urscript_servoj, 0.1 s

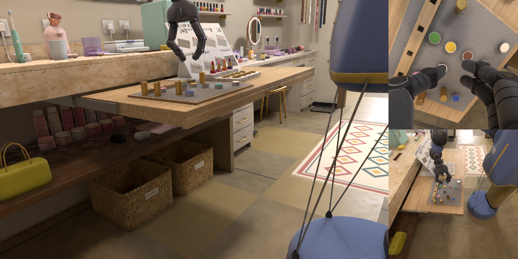R joints 121 9 -111 108 -67 29 -6, 625 102 946, -9 -3 -100, -97 -23 10, 25, tips 0 -25 176, 15 23 178, -15 23 178. Torso joints 567. Base. Camera 164 985 987, 44 -84 -31, -89 -44 -7
servoj([2.1043, 0.1575, -1.9431, 1.8882, -1.1638, 0.5067, -0.0981])
rq_move(213)
set_thumb([0.000, -0.025, 0.176])
set_index([0.015, 0.023, 0.178])
set_middle([-0.015, 0.023, 0.178])
set_torso([0.567])
set_base([0.000, 0.000, 0.0000])

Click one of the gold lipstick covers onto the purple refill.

servoj([2.0896, 0.0825, -1.9149, 1.8440, -1.1543, 0.4870, -0.0430])
rq_move(212)
set_middle([-0.015, 0.024, 0.178])
set_torso([0.565])
